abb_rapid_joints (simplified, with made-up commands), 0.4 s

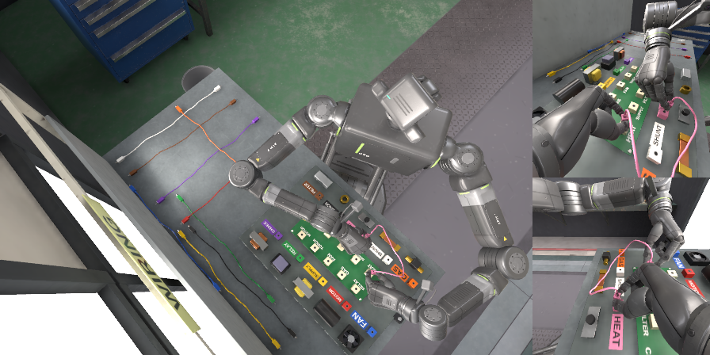R joints 74 34 -73 121 81 -52 42, 344 63 69, -46 39 -80, 63 78 2, 2, tips 16 34 124, 16 57 126, 7 45 62, -10 43 56, -22 42 51. L joints 78 44 -66 87 122 -79 -19, 455 118 76, -57 -22 -79, -36 93 0, 1, tips 15 -36 124, 16 -58 126, 7 -45 63, -10 -43 56, -22 -42 51. Torso joints 192. Base. Camera 629 -180 1169, -31 -13 -94, -38 93 -1
T_ROB_R: MoveAbsJ [74.4,33.6,-72.6,121.0,80.8,-52.4,42.1], v10, fine, tool0;
T_ROB_R: g_MoveTo 2.1;
T_ROB_R: Set_thumb [15.6,33.7,124.3];
T_ROB_R: Set_index [15.8,56.9,125.9];
T_ROB_R: Set_middle [6.5,44.7,62.4];
T_ROB_R: Set_ring [-10.4,43.3,55.9];
T_ROB_R: Set_little [-22.0,42.3,50.9];
T_ROB_L: MoveAbsJ [77.9,44.2,-66.0,87.1,122.5,-79.3,-18.7], v10, fine, tool0;
T_ROB_L: g_MoveTo 0.8;
T_ROB_L: Set_thumb [15.0,-35.5,124.2];
T_ROB_L: Set_index [15.8,-57.7,125.6];
T_ROB_L: Set_middle [6.5,-44.9,62.9];
T_ROB_L: Set_ring [-10.1,-43.2,55.7];
T_ROB_L: Set_little [-21.9,-41.7,50.9];
Set_torso [192.3];
Set_base [0.0,0.0,0.0];

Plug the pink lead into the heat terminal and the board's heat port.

T_ROB_R: MoveAbsJ [71.4,35.2,-73.1,126.7,65.5,-52.4,57.3], v60, fine, tool0;
T_ROB_R: g_MoveTo 0.0;
T_ROB_R: Set_thumb [16.7,43.2,121.5];
T_ROB_R: Set_index [16.9,47.5,122.8];
T_ROB_R: Set_ring [-10.7,42.8,55.3];
T_ROB_R: Set_little [-21.6,42.3,51.0];
T_ROB_L: MoveAbsJ [75.2,48.7,-65.6,92.9,119.6,-70.9,-12.3], v60, fine, tool0;
T_ROB_L: g_MoveTo 0.0;
T_ROB_L: Set_thumb [17.7,-54.5,117.2];
T_ROB_L: Set_index [18.9,-39.2,118.3];
T_ROB_L: Set_middle [6.5,-44.3,63.0];
T_ROB_L: Set_ring [-10.2,-43.5,55.4];
T_ROB_L: Set_little [-21.2,-40.8,51.6];
Set_base [0.0,-0.1,0.0];
